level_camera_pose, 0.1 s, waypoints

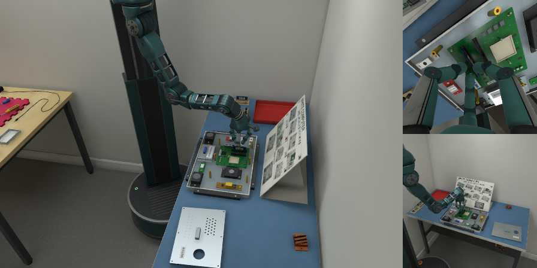R 135 972 1166, 0 100 -3, -96 -1 -28, 14, tips 0 -15 152, 13 8 152, -14 8 153. Base. Camera 1043, -3 62 79, 100 5 0
R534743542500600497404499472014t500500500i500500500m500500500 B500500500

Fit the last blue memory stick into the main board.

R534742543500600497406499465017t500497500i502501500m498501500
